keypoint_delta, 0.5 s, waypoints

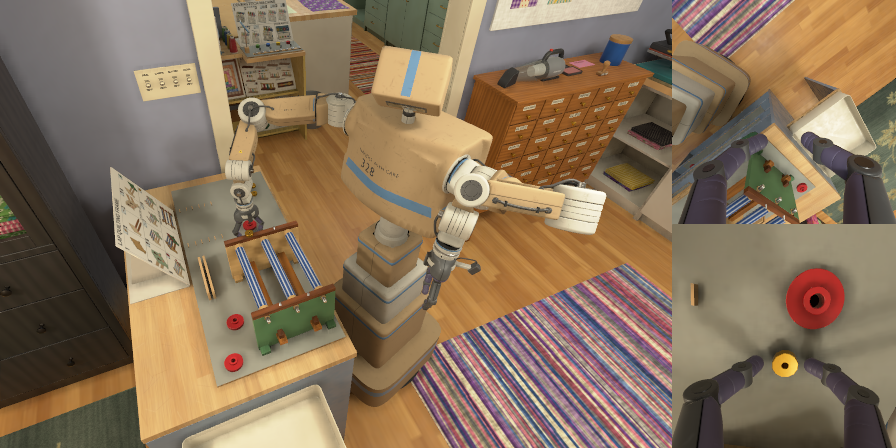R -296 1089 1076, 1 100 0, 84 0 54, 42, tips 0 -30 146, 0 29 146. L 246 798 587, -13 99 -11, -17 -14 -98, 34, tips 0 26 146, 0 -25 147. Base. Camera 1116, 2 69 73, 100 -3 0

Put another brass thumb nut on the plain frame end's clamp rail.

R500500501511499506489500492t500509500i500493500 L500500500500500500500500500i500500500 B500500500
